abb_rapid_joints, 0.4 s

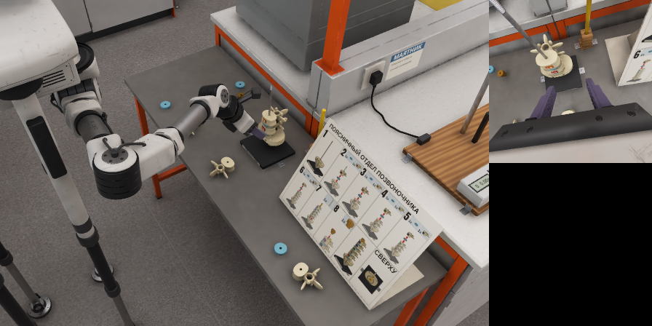R joints 100 99 -96 133 -111 51 43, 661 -199 173, 59 0 -81, 0 -100 0, 58. Torso joints 623. Base. Camera 80 -1032 1171, 36 55 -75, 84 -54 1
MoveAbsJ [100.3,98.7,-95.5,133.1,-111.3,51.1,42.8], vmax, fine, tool0;
g_MoveTo 58.0;
Set_torso [622.8];
Set_base [0.0,0.0,0.0];

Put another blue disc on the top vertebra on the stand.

MoveAbsJ [104.6,100.8,-98.8,121.6,-93.6,52.6,19.7], vmax, fine, tool0;
g_MoveTo 53.5;
Set_base [-0.1,0.1,0.0];
